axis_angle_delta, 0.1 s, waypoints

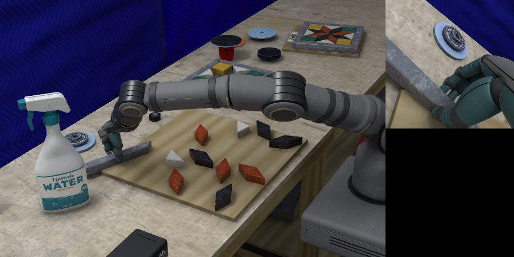R 616 273 34, 1 0 -100, 91 -41 1, 17, tips 13 24 104, 20 53 105, 5 53 105. Base. Camera -256 1203 802, 50 -72 -49, -83 -55 -4

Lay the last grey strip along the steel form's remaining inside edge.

position: -0.1 0.0 1.9; rotation: 0.51 0.86 0.03 0.5; gripper: 0.2; thumb: 0.3 2.3 -0.9; index: -0.2 -1.2 -0.4; middle: 0.0 -1.0 -0.4
base: 0.0 0.0 0.0
